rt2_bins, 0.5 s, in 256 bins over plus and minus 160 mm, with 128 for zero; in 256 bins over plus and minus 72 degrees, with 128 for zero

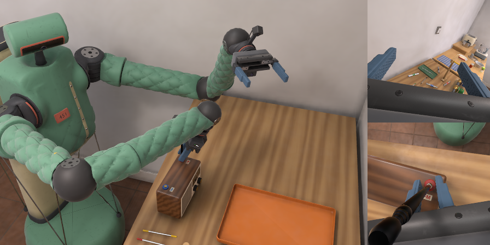R 675 6 145, -37 -23 -90, -53 85 0, 25. L 936 34 536, 72 -69 -7, -68 -73 7, 110. Base. Camera 1190 -929 1171, -37 68 -63, 88 47 0

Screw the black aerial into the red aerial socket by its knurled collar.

0 129 128 127 128 128 128 255 128 128 128 128 128 128 0 128 128 128
